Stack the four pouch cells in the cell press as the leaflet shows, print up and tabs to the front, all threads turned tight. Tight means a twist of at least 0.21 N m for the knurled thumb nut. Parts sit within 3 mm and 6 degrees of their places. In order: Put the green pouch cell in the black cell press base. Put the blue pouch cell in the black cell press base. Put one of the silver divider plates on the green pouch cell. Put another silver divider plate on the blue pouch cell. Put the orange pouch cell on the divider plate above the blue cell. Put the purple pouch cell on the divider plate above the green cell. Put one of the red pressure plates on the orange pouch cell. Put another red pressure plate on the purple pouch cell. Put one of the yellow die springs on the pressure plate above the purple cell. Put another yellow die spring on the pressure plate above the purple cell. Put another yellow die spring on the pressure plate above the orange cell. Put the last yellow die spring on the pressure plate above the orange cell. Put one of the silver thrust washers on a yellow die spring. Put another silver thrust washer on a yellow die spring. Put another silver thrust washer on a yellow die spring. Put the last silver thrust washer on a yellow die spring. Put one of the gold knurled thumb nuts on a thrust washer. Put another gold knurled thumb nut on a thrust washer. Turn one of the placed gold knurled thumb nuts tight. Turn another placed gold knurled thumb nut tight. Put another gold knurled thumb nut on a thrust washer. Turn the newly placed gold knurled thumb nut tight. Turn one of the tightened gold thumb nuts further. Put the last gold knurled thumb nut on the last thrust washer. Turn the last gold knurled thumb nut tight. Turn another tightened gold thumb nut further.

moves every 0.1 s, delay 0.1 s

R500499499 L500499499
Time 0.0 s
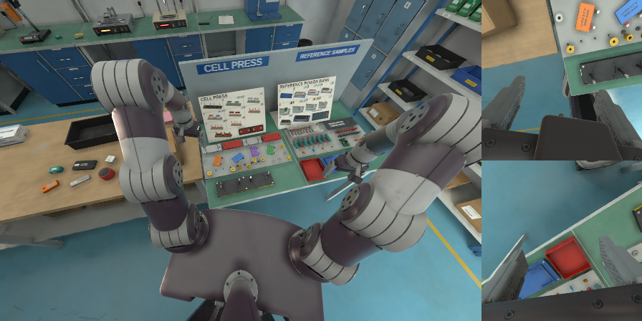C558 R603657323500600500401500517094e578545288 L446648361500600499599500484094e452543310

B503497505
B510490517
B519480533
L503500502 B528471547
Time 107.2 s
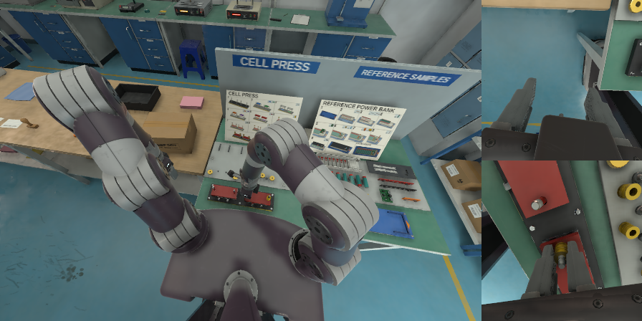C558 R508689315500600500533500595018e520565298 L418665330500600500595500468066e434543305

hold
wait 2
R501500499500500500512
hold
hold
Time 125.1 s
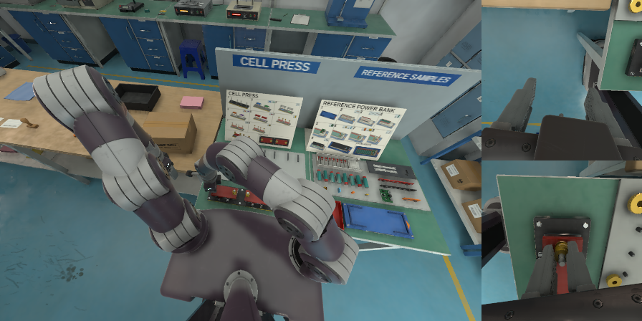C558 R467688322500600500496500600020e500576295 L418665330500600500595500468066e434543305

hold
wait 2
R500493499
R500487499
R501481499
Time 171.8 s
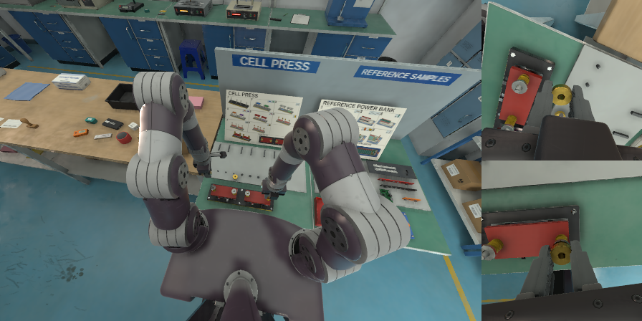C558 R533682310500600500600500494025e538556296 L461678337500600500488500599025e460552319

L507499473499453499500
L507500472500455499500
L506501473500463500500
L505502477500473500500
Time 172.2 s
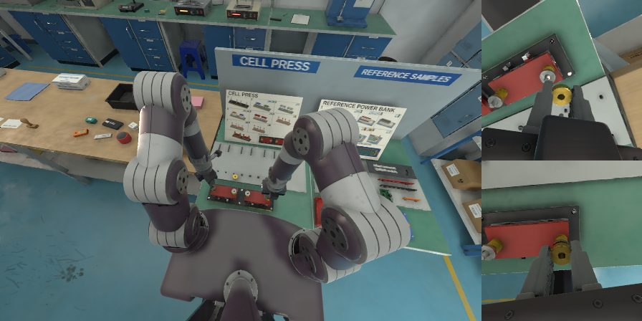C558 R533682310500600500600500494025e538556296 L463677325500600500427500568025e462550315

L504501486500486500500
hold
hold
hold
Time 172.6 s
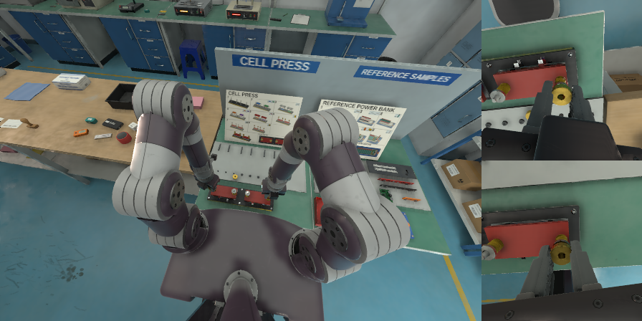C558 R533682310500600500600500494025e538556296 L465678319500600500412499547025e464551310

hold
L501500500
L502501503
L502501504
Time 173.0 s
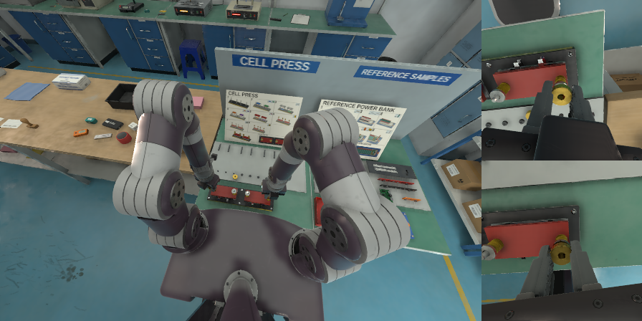C558 R533682310500600500600500494025e538556296 L465678320500600500412500548025e464551310

L502501504
L502502503
L502503502
L501503501500499500500
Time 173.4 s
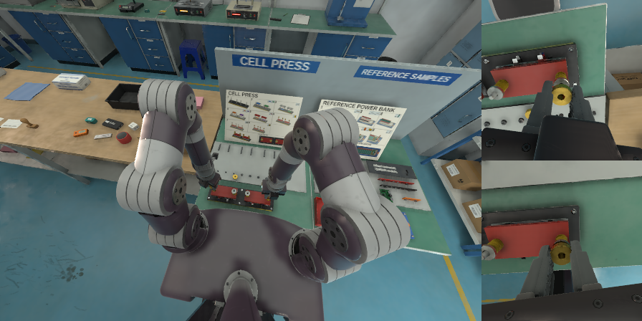C558 R533682310500600500600500494025e538556296 L466680322500600500412500548025e464552312

L500503500
L500504500500500500500
L500504499
L500503499
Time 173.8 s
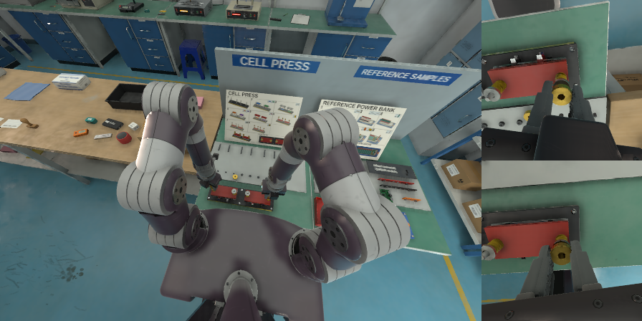C558 R533682310500600500600500494025e538556296 L466682322500600500412500547025e465554314

hold
hold
hold
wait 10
R500500499500525500500 L500499500500525500500
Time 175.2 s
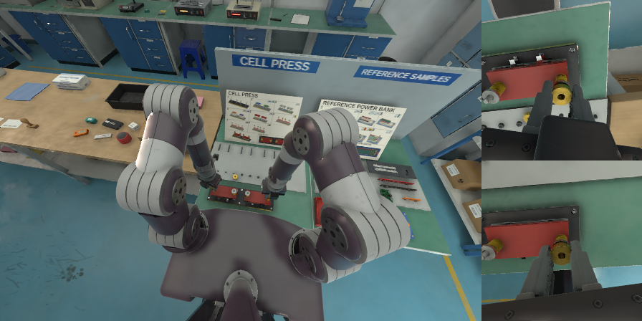C558 R533682310500600500600500494025e538556296 L466683322500600500412500547025e465555314

R500500499500550500500 L500500500500550500500
R500500500500558500500e500500500 L500500499500558500500e501500506
R500500500500558500500 L501500499500559500500
R500500500500559500500 L501500499500559501500
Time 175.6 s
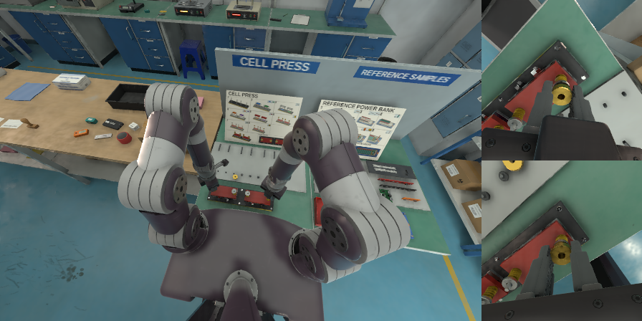C558 R534683310500600500572500431025e538557296 L466683322500600500463500593025e465556315

R501500500500559500500e501502496 L501500499500559501500
R501500500500559500500 L501500498500560501500
R501500500500560500500 L501500498500560500500
R501500500500559500500 L501500498500559500500e500499510
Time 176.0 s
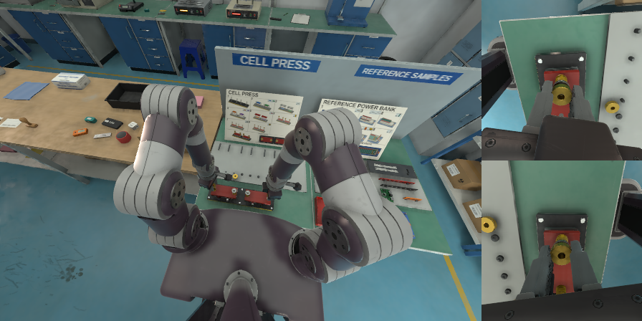C558 R534681310500600499491500400025e538556295 L466681323500600500550500586025e465555312

R501500500501559500500 L501500497500559501500
R502500499501559500500e502501497 L500500497500561501500
R502500499500559501500 L500500497500560500500
R502500499500559500500 L500500497499559501500e500500504
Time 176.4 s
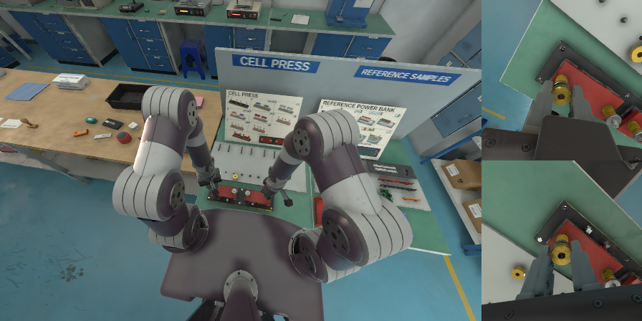C558 R534682310500600500417500445025e538556295 L466682323500600501599500515025e465556312

R502500499500559500500e500500501 L500500497500559501500e499500501
R502500499500559500500 L499500497500559501500e499500500
R502500498500560500500 L499500497500559501500e500501499
R502500498500559500500e500500501 L499500497500559502500e500501500
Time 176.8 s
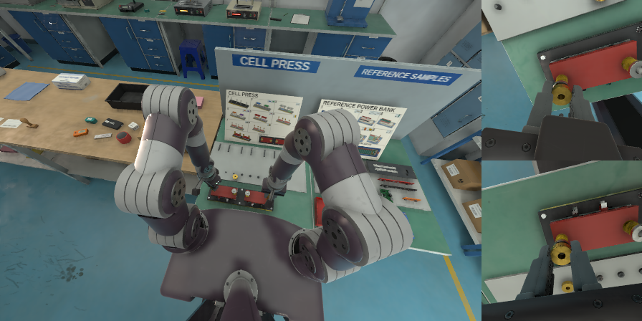C558 R534682310500600500405500531025e538557295 L466683322501600501573499432025e464556313

R501500498500559500500 L498500497500559502500e500501499
R501500498500559500500e501501500 L498500498500559502500e500501499
R501500498500559500500 L498500498500559502500
R501500498500560500500 L498500498501559501500e500501499
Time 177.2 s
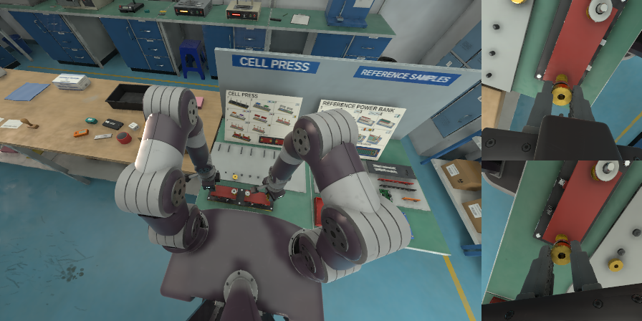C558 R533682310500600500465500594025e538557296 L466683322501600500493500400025e464556313

R501500498500560500500e499500502 L498500499501559501500e500501498
R500500498500559500500e501501498 L498500499501559501500e502499512
R500500498500557500500 L499500499501557501500e500501499
R500500498500548500500 L499500500502548501500
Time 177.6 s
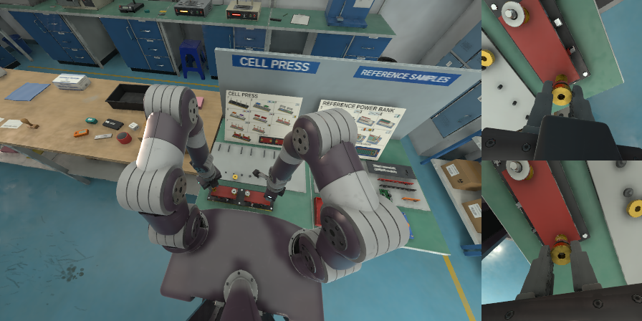C558 R533683310500600500552500586025e538557297 L466684322501600498417500444025e464557314

R500500498500536500512 L499500500501536501512
R500500498500520500500 L499500500500520501500
hold
L500499499501501500500
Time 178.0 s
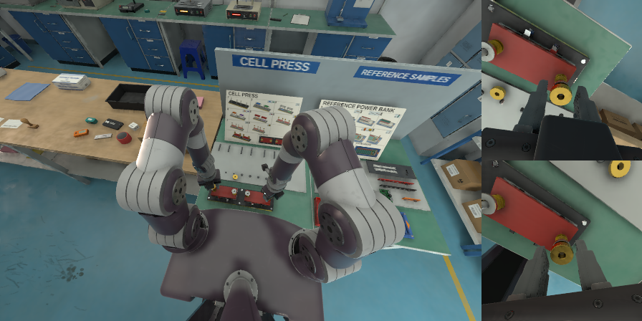C558 R534683310500600500583500555037e537557298 L466684322500600499401500485037e465556314

R500499499500496500500 L500499499501496500500
R500499499500476500500 L500499498500476500500
R500500499500454500500e501501498 L500499499500454500500e500499505
R500500500500445500500 L500499499500445499500e500500499
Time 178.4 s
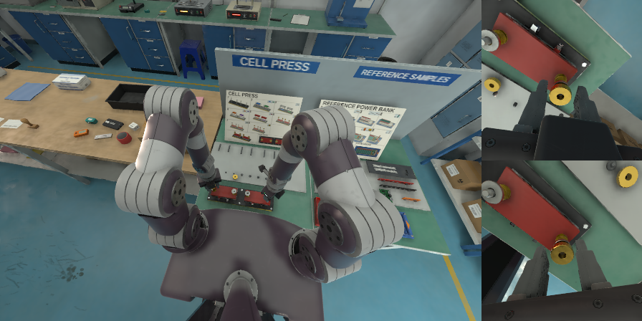C558 R534683310500600500567500574037e537557298 L466683322500600499408500461037e465556314

R500499499500443500500e501500497 L501499499500443499500e501499511
R500499499500443500500 L500499499500443500500e501499500
R501499499500443500500e502501497 L500500499501444500500e503499515
R501499499500443500500e502500496 L500500499501444500500e503498519
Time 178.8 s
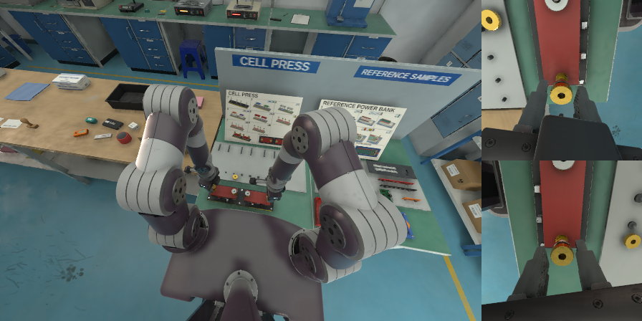C558 R534682310500600500487500599037e537556297 L466683322501600499470499404037e464556314

R500499500500443500500 L500500498501443500500
R500500499500443500500e501501499 L500500498502444501500e500501489
R500499498500443500500 L500498498501444500500e501500496
R501499498500443500500e501501498 L500499498500443500500
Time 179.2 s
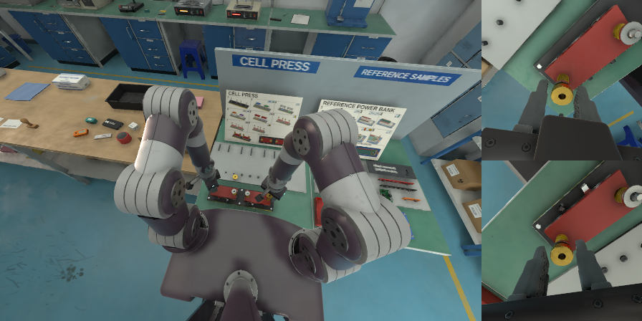C558 R534682310500600500416500554037e538557296 L466683322500600500554500416037e465556313

R501500500500443500500 L500500500500444500500
R500500500500443500500 L501500499500444499500
R500499499500443500500 L501499499500444499500
R500500499500443499500 L500499499500444500500
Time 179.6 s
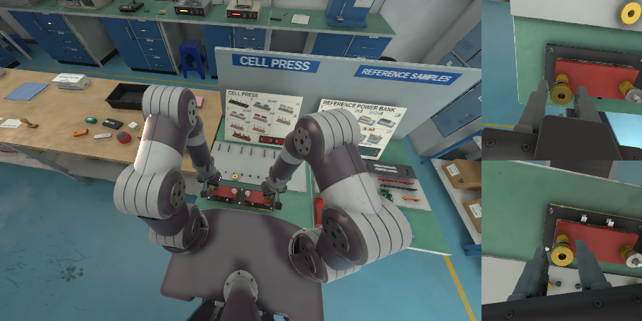C558 R534682310500600500404500471037e538556296 L466682322500600500599500487037e465555312

R500500499500443499500e500501499 L499500498500444500500
R500499499500443500500 L500500499500444500500
R501499500500444500500e501499500 L500499500500444500500
R501499499500444500500 L500499499500444499500
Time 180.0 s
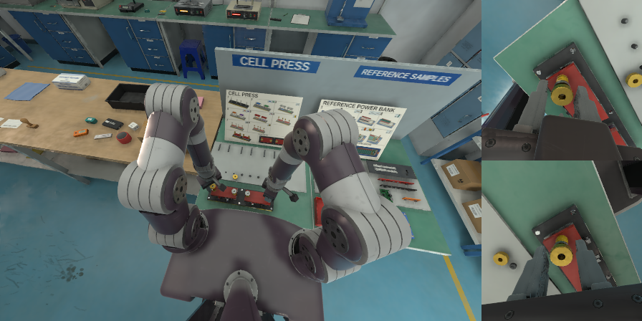C558 R534682310500600499460500408037e538557296 L466683322499600500574501567037e465556315

R500499499501443500500 L500499499501444499500e499501497
R500500499501443500500e500500500 L501499499500444500500e501500500
R500500500500443500500 L501499499500444500500e500500500
R501499499500443500500e500500499 L500499499500444500500e501499508
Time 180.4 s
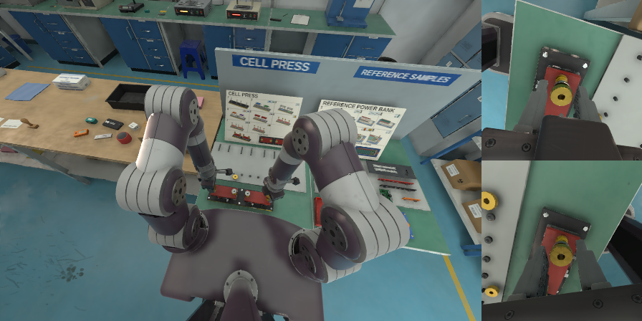C558 R534683310500600500544500410037e538557297 L466683322500600499497501600037e465556314

R501499499500443500500 L500499500500444500500
R500500499500444500500 L500500499501444499500
R500499499501447500484e499499501 L500499499501448500484
R500499499501467500500 L500498499500467500500
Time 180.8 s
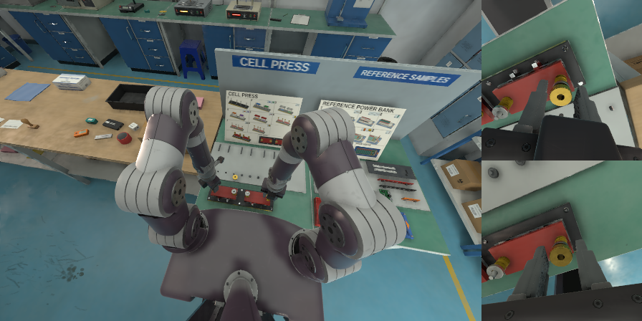C558 R534683310500600500597500475037e537558298 L466684322500600499422500563037e464557314

R500499499500489500500
R501499499500499500493 L500499500501499500493
hold
L500499500500501500504
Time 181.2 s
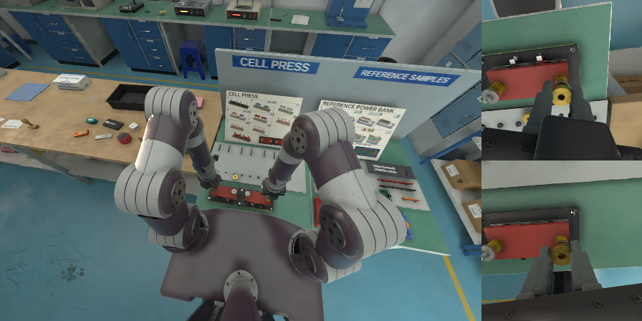C558 R534683310500600501600500494025e537557298 L466684322500600499411500546025e465557313

hold
hold
hold
hold
hold
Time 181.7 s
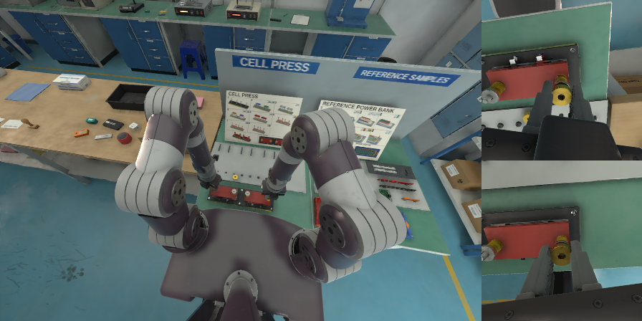C558 R534683310500600501600500494025e537557298 L466684322500600499411501546025e465557314

hold
hold
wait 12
R501499499499525500500 L500499500501526501500
R501499499499550500500e502501497 L500499500501551501500
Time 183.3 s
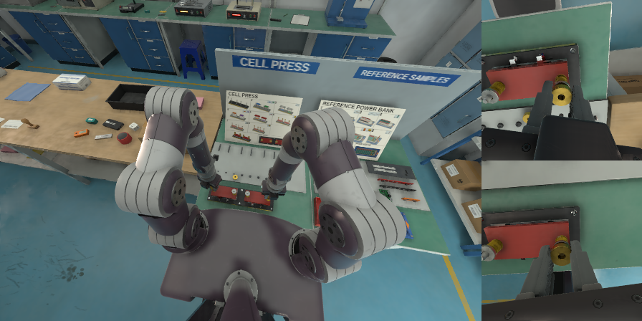C558 R534683310500600501600500494025e537557298 L466684322500600499411501546025e465557314

R501499499500559500500 L500499499500560501500
R501499499500560500500 L500499499501559501500
R501499499500560500500 L501499499501559500500
R501499499500560500500 L501499499500559500500
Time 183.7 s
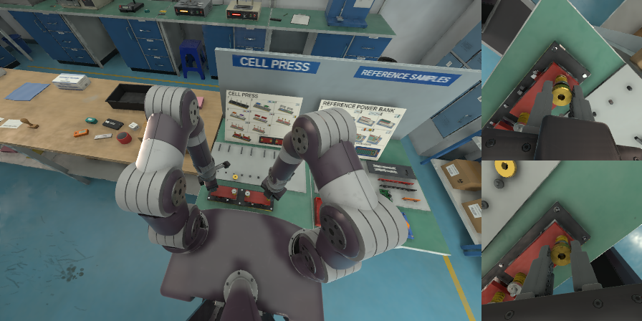C558 R534683310500600500564500423025e538557297 L466684322500600500475500597025e465556313

R501499499500559500500 L501499498500558501500
R501499499500559500500 L501499498500558501500
R501499499500559500500 L501499498500559500500
R501499499500559500500 L501499498500558500500
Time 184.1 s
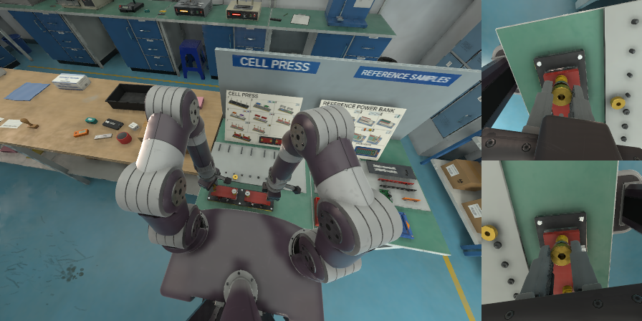C558 R534683310500600500480500402025e537557299 L466684322500600500560500580025e465556314

R501499499500558500500 L500499497500557501500e499501496
R501499499500557500500 L500499497500556501500
R501499499500558500500 L500499497500557501500
R502499499500559500500e501500501 L499499497500558501500
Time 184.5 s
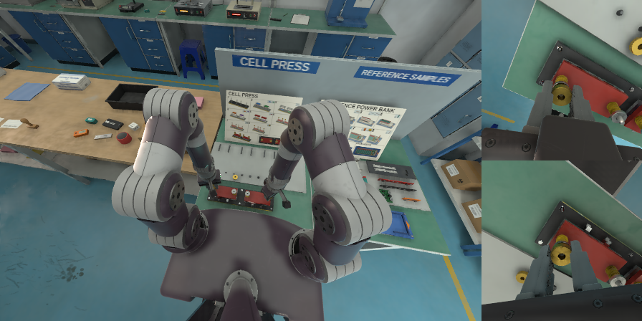C558 R534683310500600500412500453025e536556301 L466684322500600501600500505025e465557312

R502499499500559500500e501500500 L499499497500558501500
R502499499500559500500e502500500 L499499497500558501500
R502499499500559500500e501500500 L498499497500559502500
R502499499500559500500e501500500 L498499497500559502500
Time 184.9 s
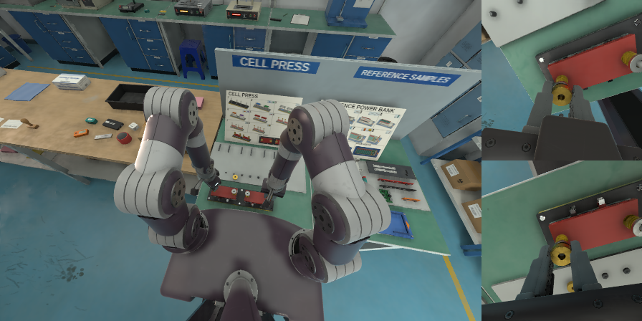C558 R534683310500600500408500540025e536557302 L466684322502600501567499425025e464557313

R502499499500559500500e502500499 L498499498500558502500
R502499499501559500500e501500499 L498499498500558502500
R501499499501560500500e503501495 L498499498501559502500
R501499499500560500500 L498499499501558502500
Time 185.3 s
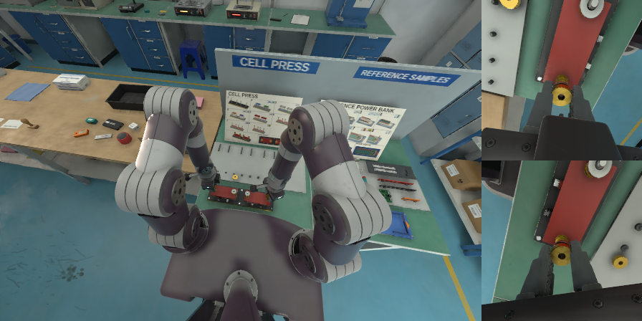C558 R534683310500600500473500596025e536557302 L466684322502600499483500401025e464557314

R501499499500558500500 L498499499501558502500
R501499499500557500500 L498499499501557501500
R501499499500549500500 L498499499500548501500
R501499499500538500512 L498499500500537501512
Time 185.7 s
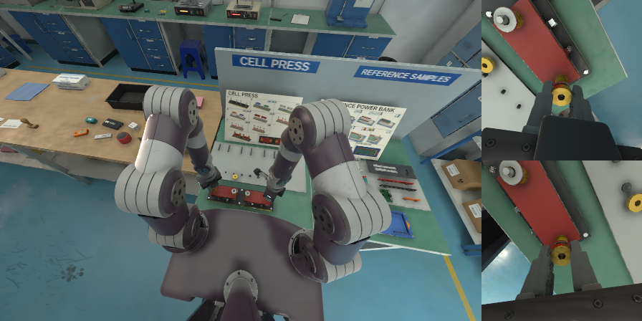C558 R533683310500600500558500581025e536556302 L466683322501600499413500451025e464556313

R501499499500521500500 L498499500501520501500
R501500499500507500500 L498499500501506501500
hold
R500499499500497500500 L500499499500497500500
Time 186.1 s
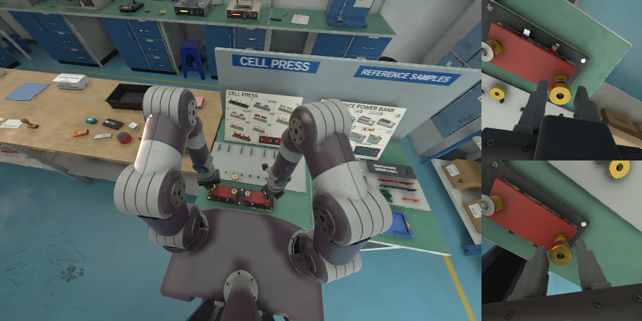C558 R534683310500600500583500555037e537556302 L466683322500600500401500485037e464556313

R500499499500478500500 L501499499500478500500
R500499499500456499500 L501499498500456500500
R500499499500445499500 L500500498500445500500
R500500498500444500500 L500500499500443499500
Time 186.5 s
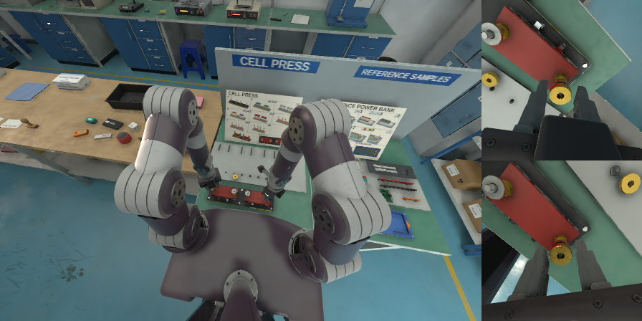C558 R534683310500600500561500580037e536556302 L466683322500600500412500453037e464556313

R501500499500447500500 L500499499500447499500
R501499499500451500500 L500499499500451500500
R500499499500450500500 L501499499500450500500
R500499499500447500500 L501499499500447500500
